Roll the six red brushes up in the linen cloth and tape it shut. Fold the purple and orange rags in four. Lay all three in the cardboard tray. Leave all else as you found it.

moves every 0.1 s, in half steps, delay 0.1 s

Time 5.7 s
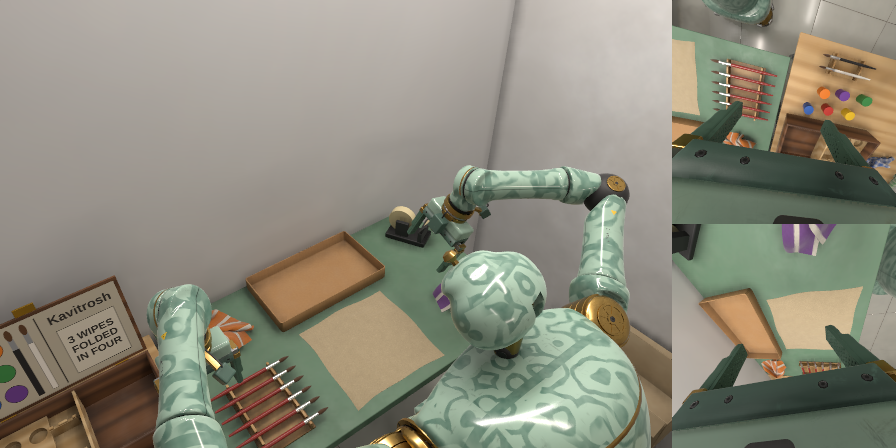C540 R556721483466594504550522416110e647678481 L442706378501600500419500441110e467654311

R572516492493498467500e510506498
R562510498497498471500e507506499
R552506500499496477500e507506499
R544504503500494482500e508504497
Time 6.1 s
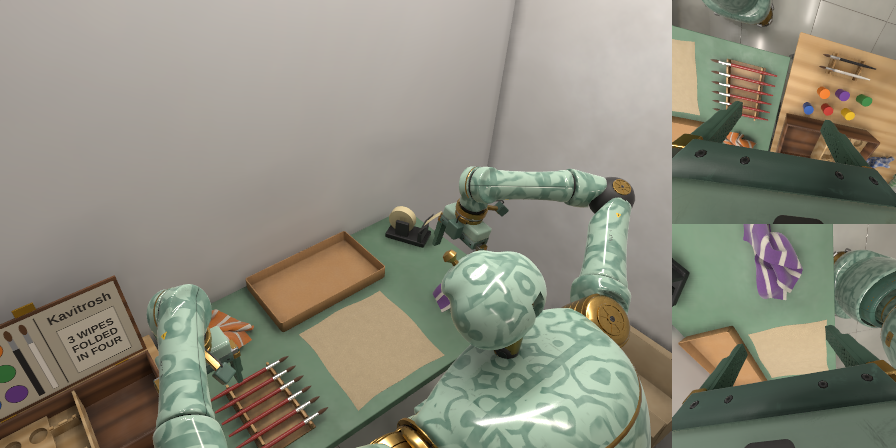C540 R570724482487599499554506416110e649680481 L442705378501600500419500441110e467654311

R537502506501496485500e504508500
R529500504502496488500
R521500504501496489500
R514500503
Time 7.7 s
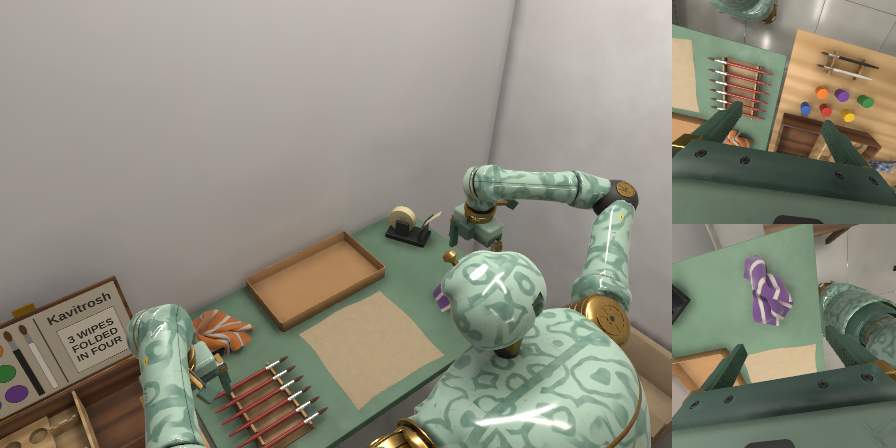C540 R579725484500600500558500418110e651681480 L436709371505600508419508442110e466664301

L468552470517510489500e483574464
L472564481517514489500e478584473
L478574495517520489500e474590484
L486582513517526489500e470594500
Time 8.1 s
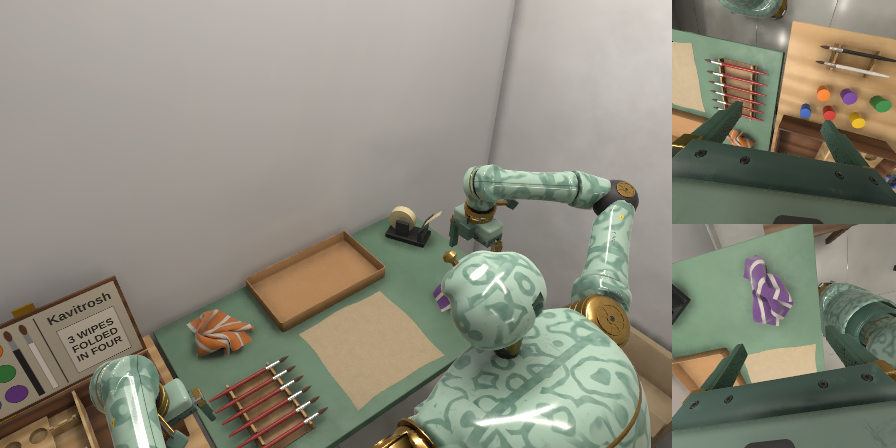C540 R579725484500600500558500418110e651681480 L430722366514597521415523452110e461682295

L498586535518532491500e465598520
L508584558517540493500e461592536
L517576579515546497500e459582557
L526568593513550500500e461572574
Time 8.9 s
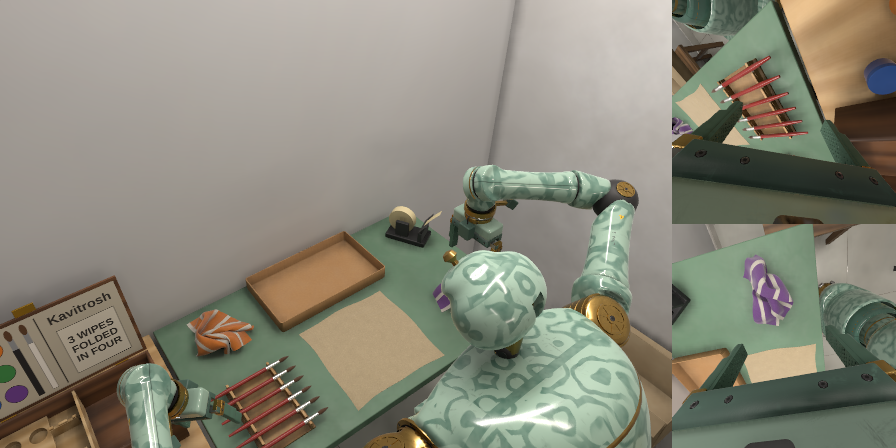C540 R579725484500600500558500418110e651681480 L437751399534592520407529523110e445710324

L534500590503556524500e486480596
L528492580501552528500e492468588
L523486568499546529500e498462578
L517480558497540528500e502458573
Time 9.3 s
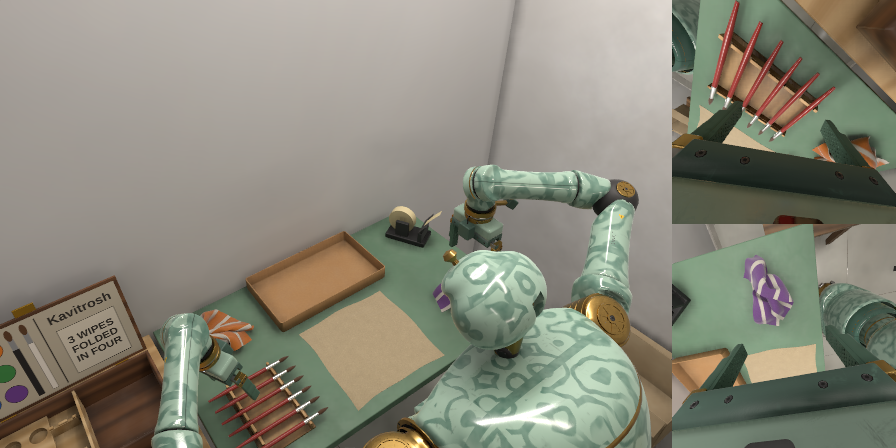C540 R579725484500600500558500418110e651681480 L444751419523597508422513561110e443704345

R501498498 L510478546495534527500e506458557
L504478536496528525500e508462549
L502482526497522519500e507470533
L501486516498516512500e506478523
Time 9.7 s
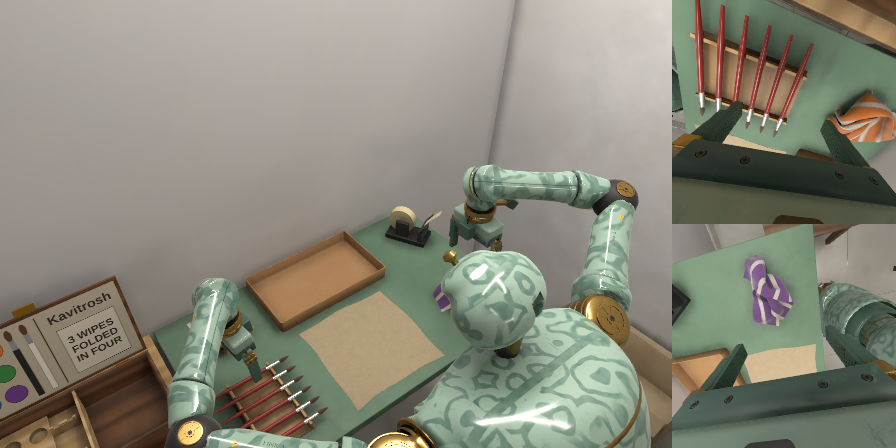C540 R579725484500600500558500418110e651681480 L446746428505600501438502578110e445696356

L500492509498508508500e504486513
L501496503500504504500
hold
hold
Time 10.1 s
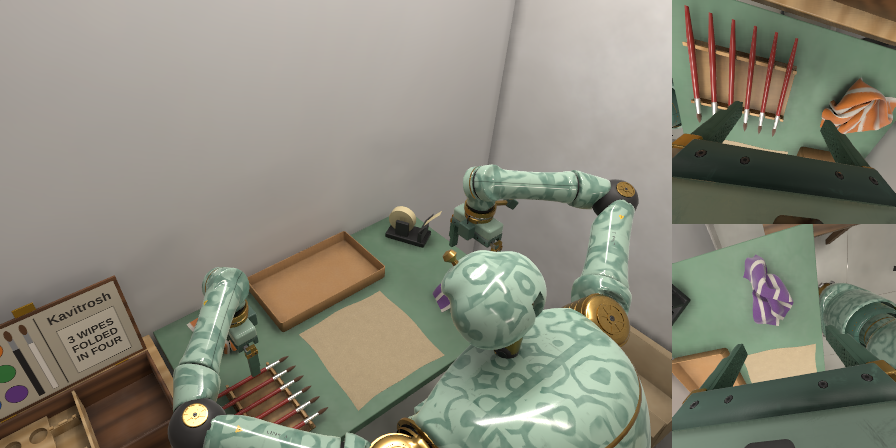C540 R579725484500600500558500418110e651681480 L445745430500600500443500582110e445694357

hold
L503520499500498500496
L503542499
L503552499500500500496
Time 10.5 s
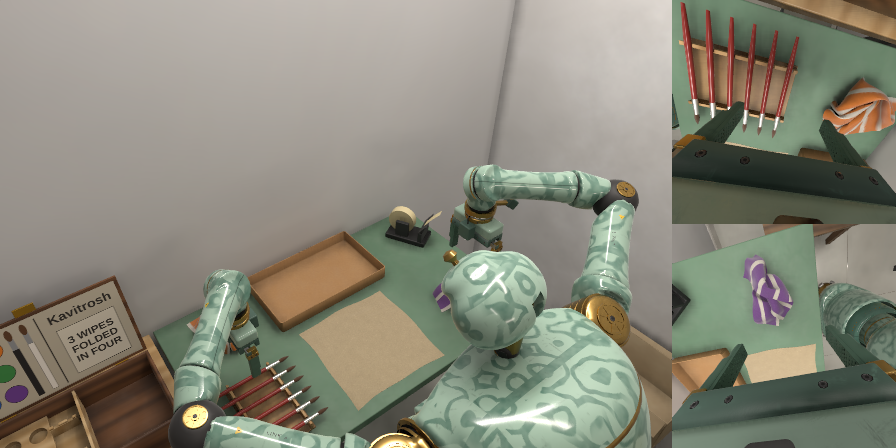C540 R579725484500600500558500418110e651681480 L446750430500600500442500581106e445696357

L503550499
L504550497500500500496
L504548497
L501542498500500500496
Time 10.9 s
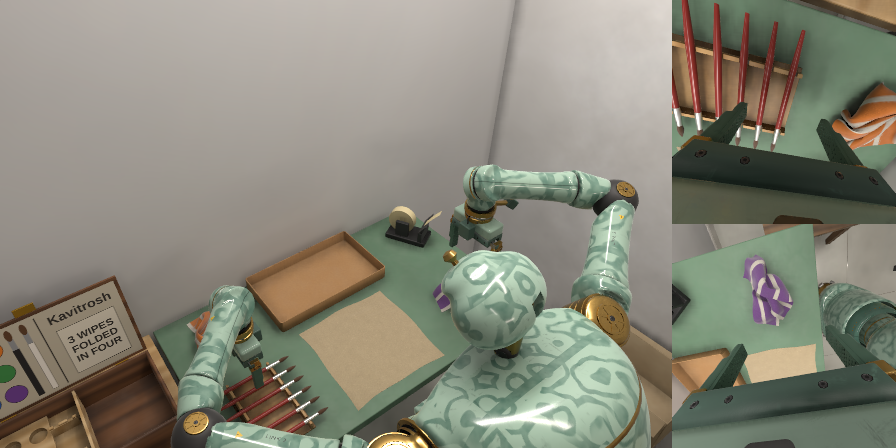C540 R579725484500600500558500418110e651681480 L446761430500600500442500581098e445702357

L500532500
L500528500502500501496
L501526498
L501516498500500500496
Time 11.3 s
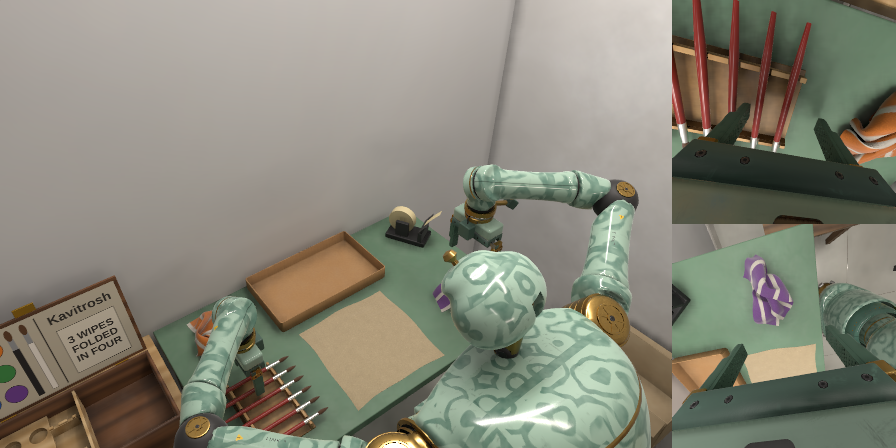C540 R579725484500600500558500418110e651681480 L446768430500600500442500582090e445706357

hold
L500500500500500500496
hold
L501498498500500500496
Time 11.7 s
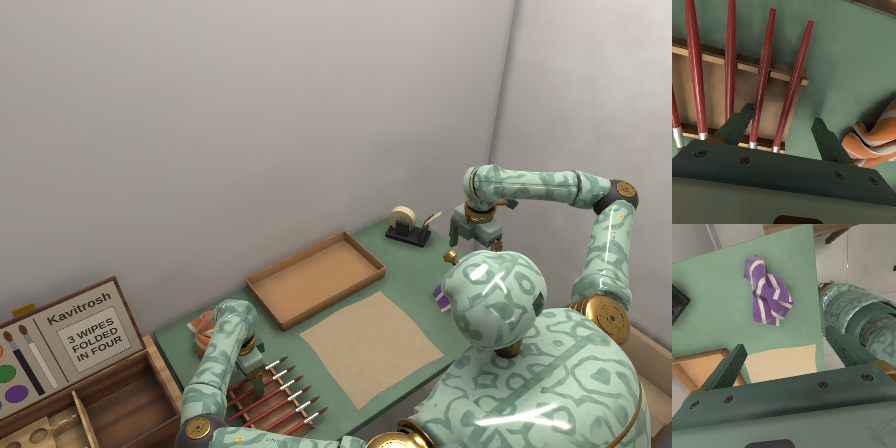C540 R579725484500600500558500418110e651681480 L446769430500600500442500582082e445706357

hold
L501498498500500500496
hold
L500500500500500500496
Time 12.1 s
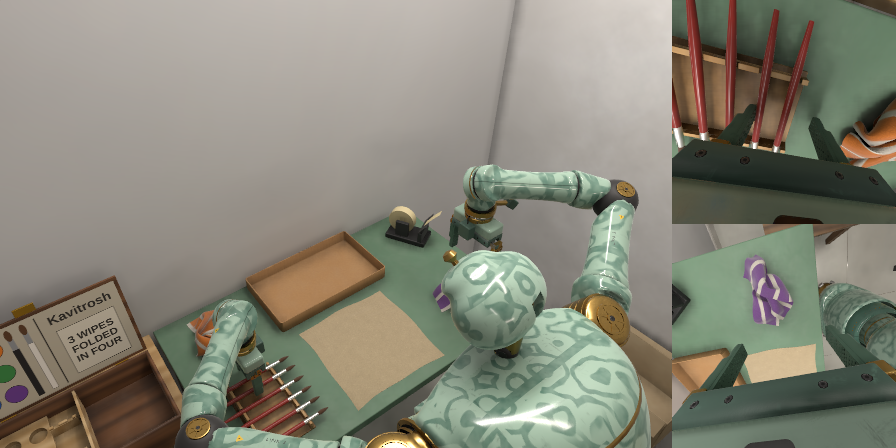C540 R579725484500600500558500418110e651681480 L447769430500600500442500582074e445706357

hold
L499500502502500501496
hold
L498500504500500500496
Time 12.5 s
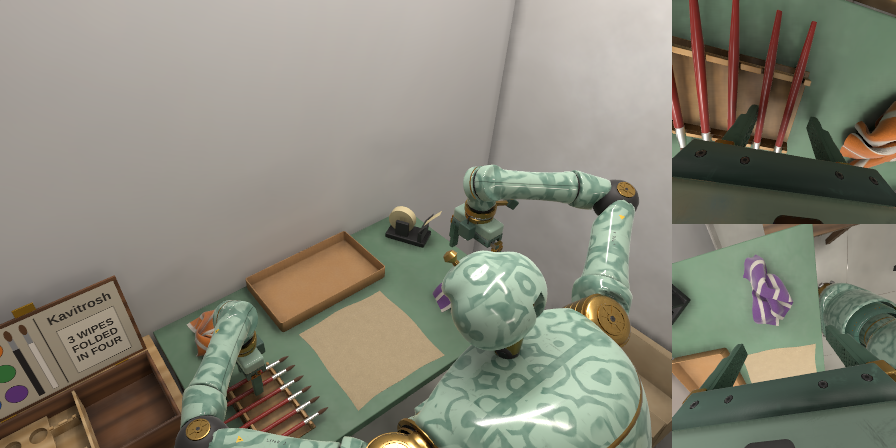C540 R579725483500600500558500418110e651681480 L447769429500600500442500582068e445706357

hold
L495498504502498501496
hold
L495500506503500504496
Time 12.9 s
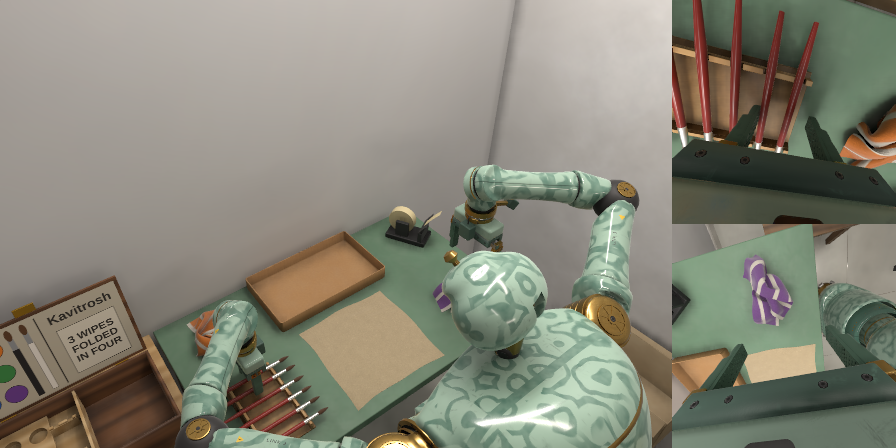C540 R579725483500600500558500418110e651681480 L447768429501600499442501582064e445706357

hold
hold
hold
L494500508502498501496
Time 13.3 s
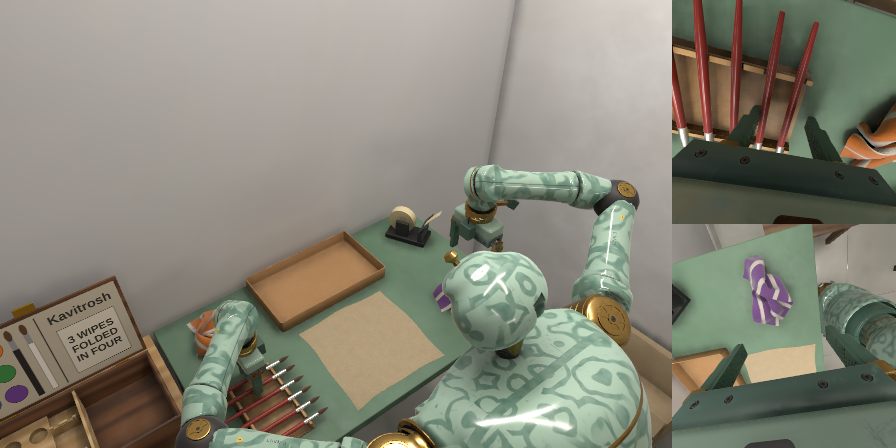C540 R580725483500600500558500418110e651681480 L447769429500600499443501582062e445706357

hold
hold
hold
L493498510504500502496
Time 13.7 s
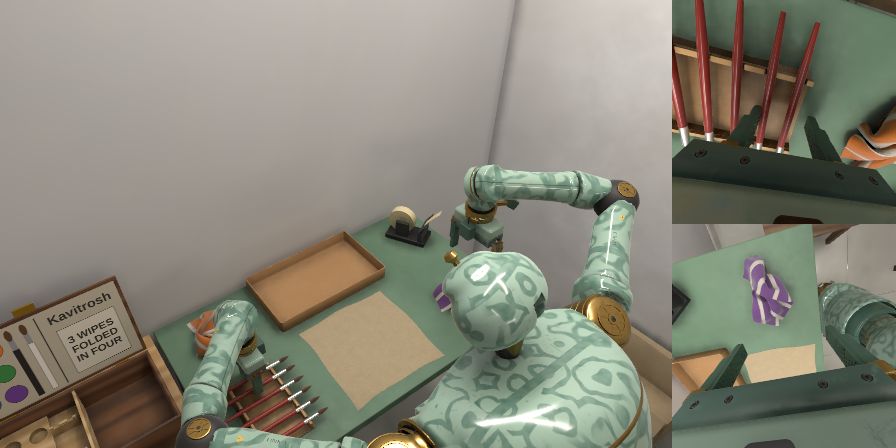C540 R580725483500600500558500418110e651681480 L447769429501600498442502582061e445706357

hold
hold
L493500510
hold
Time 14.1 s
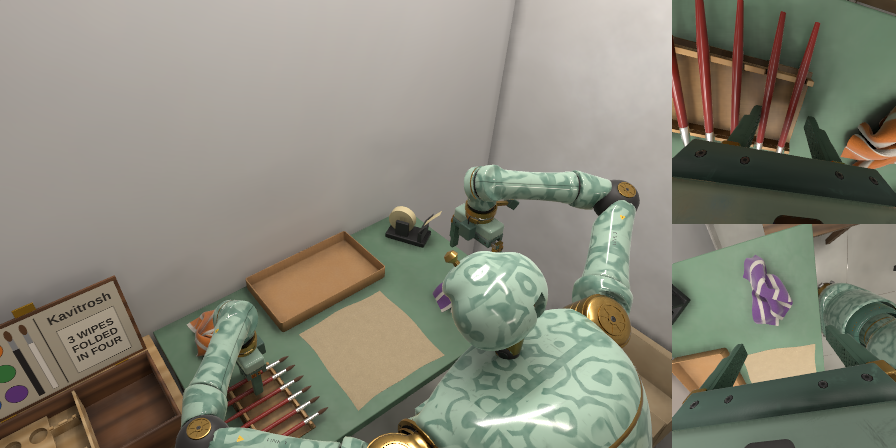C540 R580725483500600500558500418110e651681480 L447769429501600498443502582060e445706358

L493500510505498503506
hold
hold
hold
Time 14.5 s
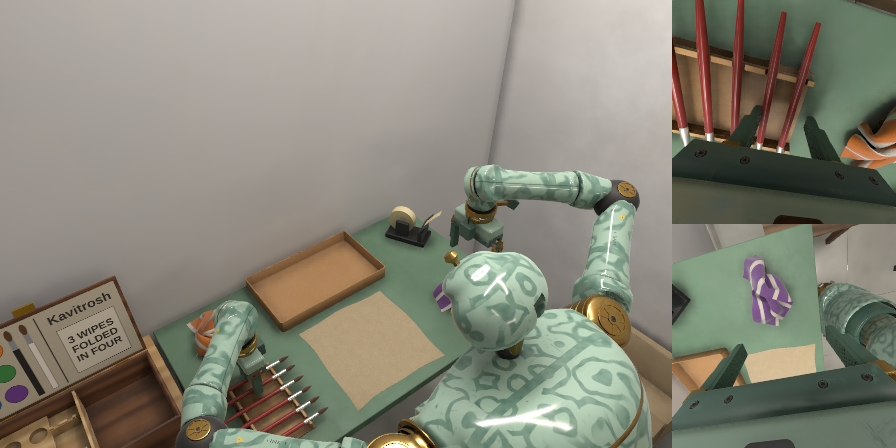C540 R580725483500600500558500418110e651681480 L448769429501600499442502582059e445706357

hold
hold
hold
hold
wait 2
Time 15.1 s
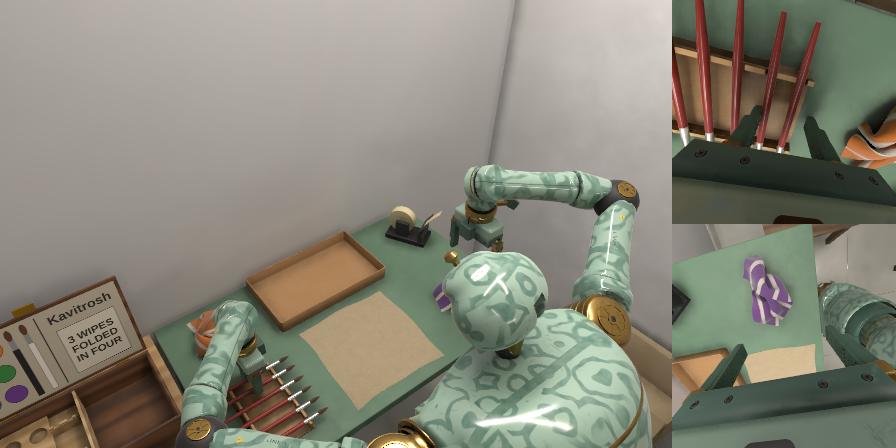C540 R580725483500600500558500418110e651681480 L448769429501600499442502582059e445706357

hold
hold
hold
hold
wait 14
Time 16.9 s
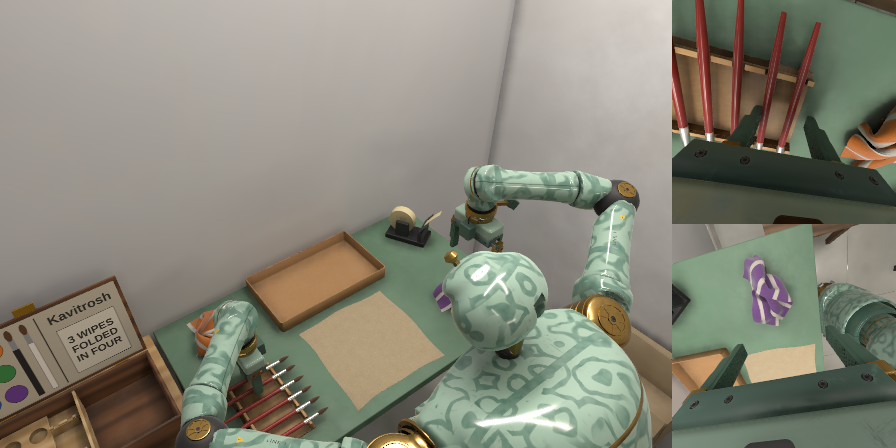C540 R580725483500600500558500418110e651681480 L448769429501600499442502582059e445706357

hold
hold
hold
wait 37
L493500510504500502525
